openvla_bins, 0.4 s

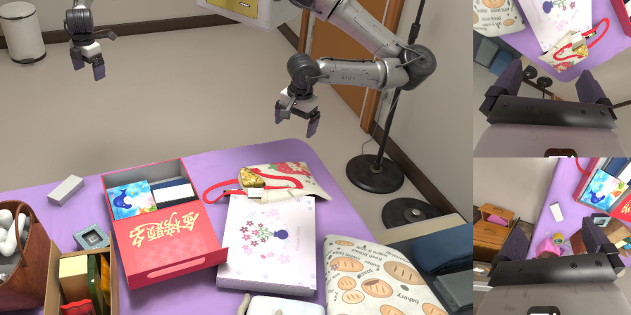R -488 -289 1608, -3 77 64, 79 41 -46, 94. L 167 -94 1378, -3 77 64, -79 -41 46, 94. Base. Camera 1243, 3 -77 -64

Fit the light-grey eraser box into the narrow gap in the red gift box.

128 128 128 128 128 128 255 128 128 128 128 128 128 255 150 160 172
